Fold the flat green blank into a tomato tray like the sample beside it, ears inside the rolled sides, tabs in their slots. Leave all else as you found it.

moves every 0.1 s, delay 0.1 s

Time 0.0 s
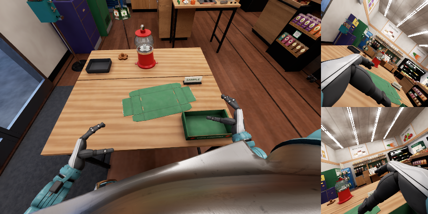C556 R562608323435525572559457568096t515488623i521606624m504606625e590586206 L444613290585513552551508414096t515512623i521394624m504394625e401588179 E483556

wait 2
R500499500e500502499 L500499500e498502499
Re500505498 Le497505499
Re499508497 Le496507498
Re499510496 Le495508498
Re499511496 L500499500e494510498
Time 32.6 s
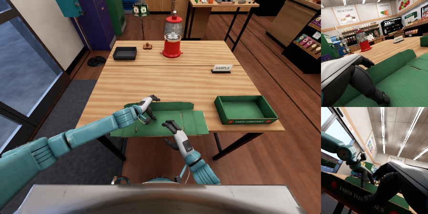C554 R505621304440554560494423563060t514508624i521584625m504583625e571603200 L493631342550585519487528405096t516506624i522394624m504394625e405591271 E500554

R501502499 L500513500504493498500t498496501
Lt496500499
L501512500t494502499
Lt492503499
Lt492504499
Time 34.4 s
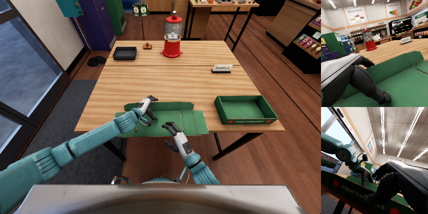C554 R505622302440553560494422562059t515510624i521584625m504583625e569603198 L492632342551582526500531405096t521505623i522394624m504394625e408596264 E500554

hold
Lt491501499
hold
Lt490501499
hold
Lt490501500
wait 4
Lt490501499
hold
Lt489501499
hold
hold
hold
Lt489501500
hold
hold
hold
Lt489501499
hold
hold
Lt489501499
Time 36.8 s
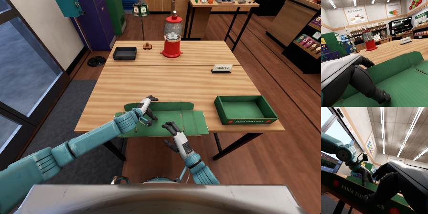C554 R505622302440553560494422562059t515510624i521584625m504583625e569603198 L492632342551582526500530405095t519504624i522394624m504394625e408596264 E500554

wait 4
R510499501499494496500t500498500i500502500m500503500
R519498501498488491500i500503500
R524498502498485489500t500496500i500504500m500504500
R524498502498484489500t500498500i500502500m500502500
R524499502498484489500t500495500i500504500m500504500 Lt489501499
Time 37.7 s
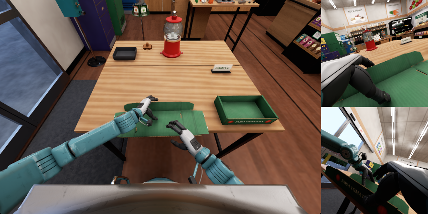C554 R512622302438562549474425561065t515507624i521587625m504587625e590601208 L492632342551582526500530405095t519504624i522394624m504394625e408596264 E500554

R526500501500485488500t500498500i500502500m500502500
R530503500503485489500t500495500i500505500m500505500
R531505499505485491500t500498500i500502500m500502500
R531507500506485491500t500495500i500504500m500504500
R529506504507486491500
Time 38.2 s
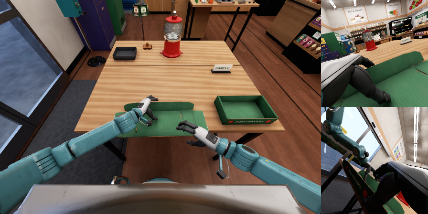C554 R527623301440572535445431547074t515503624i521592625m504592625e618584227 L492632342551582526500530405095t519504624i522394624m504394625e408596264 E500554

R521498516505490494500e511483520
R512490528502495497500e505490524
R500486534500497499500
R488486535500497500500
R475488528500492500500
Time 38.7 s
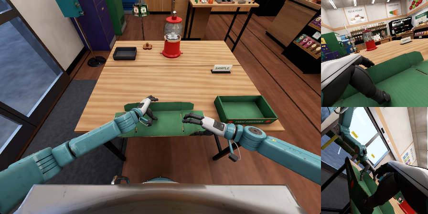C554 R534620312441574531434433534080t516498624i521594625m504594625e623576240 L492632342551582526500531405095t519504624i522394624m504394625e408596264 E500554

R466492517500487500500t499502500
R463496506500483500500
R464500496500482500500
R467505485500483500500
R472508479500486500500
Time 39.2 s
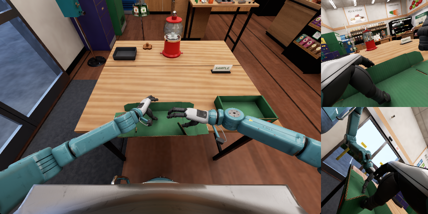C554 R516618316435574514427433515080t515499624i521594625m504594625e616577260 L492632342551582526500530405096t519505624i522394624m504394625e408596264 E500554

R483506485500492500500
R496502497t501502501
R511496511499505500500
R522493521499511500500
R529494520500515500500t501500500
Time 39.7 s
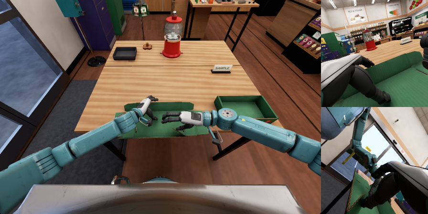C554 R513618313434575511426434512078t515501625i521594625m504594625e613579263 L492632342551582526500530405096t519504624i522394624m504394625e408596264 E500554

R530497514500516500500t500499499
R531500505500517500500
R529503499500516500500
R518503498500510500500t500499500
R507502500
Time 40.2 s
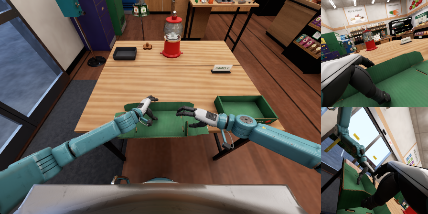C554 R528617318440575527432434531079t515500624i521594625m504594625e621575251 L492632342551582526500530405095t519504624i522394624m504394625e408596264 E500554

hold
hold
hold
R499500501
hold
hold
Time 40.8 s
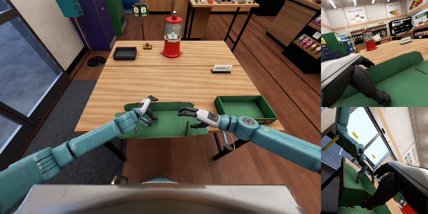C554 R530618318440575530433434533079t515500624i521594625m504594625e621575249 L492632342551582526500530405096t519504624i522394624m504394625e408596264 E500554

hold
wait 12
R503493521500503500500
R506486541500506501500
R505486550500507500500
R504490550500506500500
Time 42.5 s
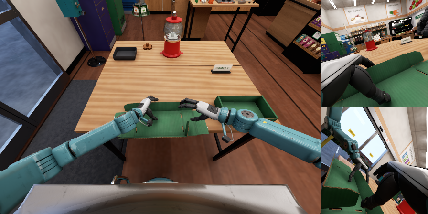C554 R531614328441574533435433536079t515500624i521594625m504594625e621575253 L492632342551582526500531405096t519505624i522394624m504394625e408596264 E500554

R503495552500505500500
R501500554
R499503550500502500500
R498508541500502500500
R496523527
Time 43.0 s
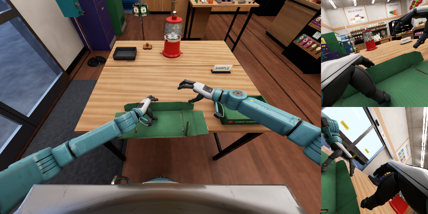C554 R531612355443574536438433540079t515500624i521594625m504594625e611575270 L492632342551582526500530405096t519505624i522394624m504394625e408596264 E500554

R495536515
R499529502
R505512492
R508498480
R506490471
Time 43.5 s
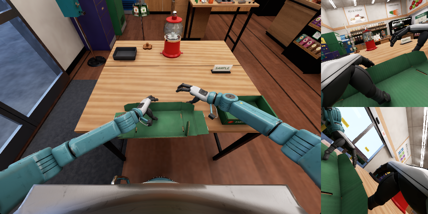C554 R531623357444574537438433541079t514500624i521594625m504594625e603582273 L492632342551582526500530405096t519505624i522394624m504394625e408596264 E500554

R499487469t501499500
R489487473
R478491480
R471495487
R467498496t502500500
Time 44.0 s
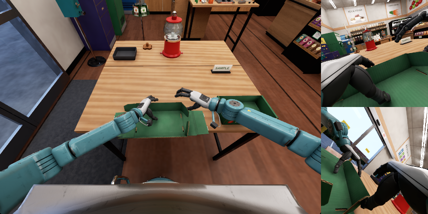C554 R526617344444574537438433541080t514499624i521594625m504594625e612579265 L492632342551582526500530405096t519504624i522394624m504394625e408596264 E500554

R466502504
R469506513
R475508518
R485506513t501502501
R498502504
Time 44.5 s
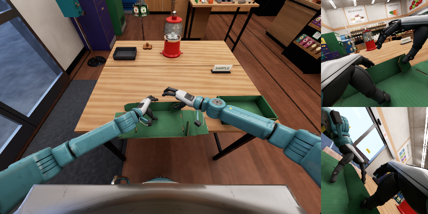C554 R511619348444574537438433541081t516498624i521594625m504594625e604581273 L492632342551582526500530405096t519505624i522394624m504394625e408596264 E500554

R516496491
R532492482
R543495489e526495474
R544500501t499500499e516498479
R528503506
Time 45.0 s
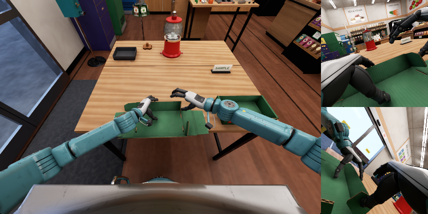C554 R524617343444574537438433541079t516500625i521594625m504594625e611579267 L492632342551582526500531405095t519504624i522394624m504394625e408596264 E500554

R510502504
Rt499499500
hold
hold
hold
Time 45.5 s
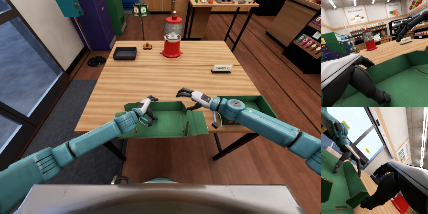C554 R529617344444574537438433541079t515499624i521594625m504594625e612579264 L492632342551582526500530405096t519505624i522394624m504394625e408596264 E500554

hold
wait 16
R511501481495504502500t500499500i500502500m500502500
R523502461490508504500t500498500
R527503452488510506500t500497500i500503500m500503500
R525504456488509506500
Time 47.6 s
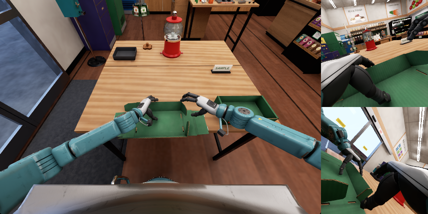C554 R534618336444575535442435549082t515498624i521595625m504595625e618577256 L492632342551582526500530405096t519505623i522394624m504394625e408596264 E500554

R523506461488509506500t500498500i500502500m500503500
R522506465488509506500t500498500i500502500
R520508469489510507500t500497500i500502500m500503500
R518509472490510508500
R518511474491511509500t500498500i500502500m500503500
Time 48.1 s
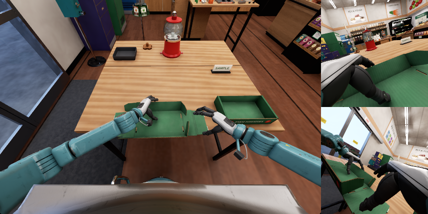C554 R547620313440575529463442573091t515494624i522600625m504600625e625573232 L492632342551582526500530405095t519504624i522394624m504394625e408596264 E500554

R518511475492511510500
R518513476492511509500t500498500i500503500m500503501
R518515477492511509500
R516516479492511509500t501497499i499502499m500502500
R515517481492511509500m500502499
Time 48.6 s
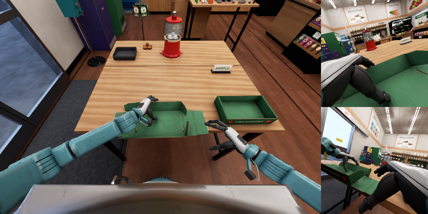C554 R556626300434568531488450586096t515491624i522604625m504604626e621575211 L492632342551582526500530405095t519504624i522394624m504394625e408596264 E500554

R513519484492511510500i500502499
R510520487492511510500t500499500m500501500
R507522491492511509500t500499500m500501501
R505525494492511509500e480515487
R501532500494510510500e476523494
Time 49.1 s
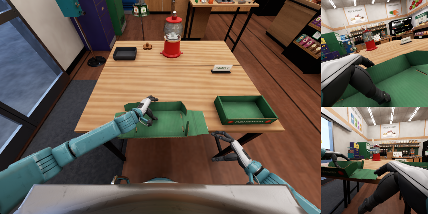C554 R562637293429561536514463592096t515488623i521601626m504606625e612578198 L492632342551582526500530405095t519504624i522394624m504394625e408596264 E500554

R496536504495509510500
R491528508497507507500
R487515510498504504500
R484506512
R484502513
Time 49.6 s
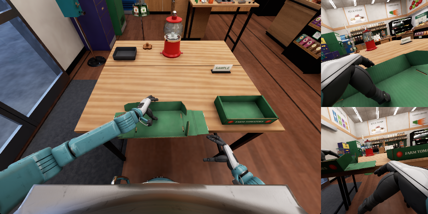C554 R559649295426554541530472591096t515488623i521601626m504606626e601589198 L492632342551582526500530405095t519504624i522394624m504394625e408596264 E500554

R490500509500500500500
R496500503
hold
hold
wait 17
R499487501 L499511500502499502500
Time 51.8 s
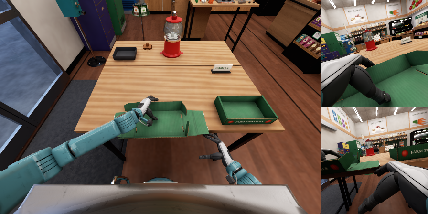C554 R554649298426554541530472591096t515488623i521601626m504606626e599592200 L492632342551582526500530405095t519504624i522394624m504394625e408596264 E500554

R498474501
R497468501501500499500 L498512500501499502500
R494469502503500499500i500506498 L498512501
R491470504505501497500i500507498 L498512501501499501500
R487472507507501496500i501508497
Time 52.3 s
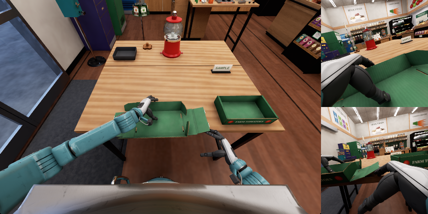C554 R553637298427554542530470591096t515488623i521601626m504606626e601588196 L492632342551582525500529404095t519504624i522394624m504394625e408596265 E500554

R483475512508501494500 L498512500501499502500
R480479515508501493500i501504499 L498512500501498502500
R478482517507502493500
R476485517506503493500 L499512500501499502500
R474488517506503492500i501500500
